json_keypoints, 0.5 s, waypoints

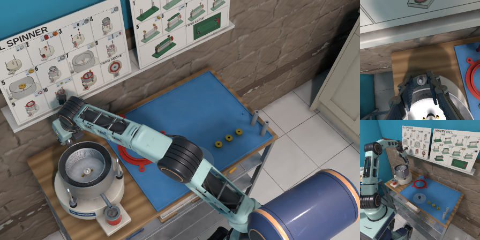R 713 124 233, 36 -7 -93, -19 -98 0, 30. Base. Camera -3 526 1445, 32 -48 -82, -78 -62 6
{"arm": {"points": [669.7, 132.1, 344.6, 717.7, 148.4, 233.0, 708.5, 99.4, 233.0]}, "base": [0.0, 0.0, 0.000]}

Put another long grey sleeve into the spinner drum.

{"arm": {"points": [631.0, 71.1, 358.5, 673.7, 81.7, 244.1, 656.3, 35.1, 244.1]}}
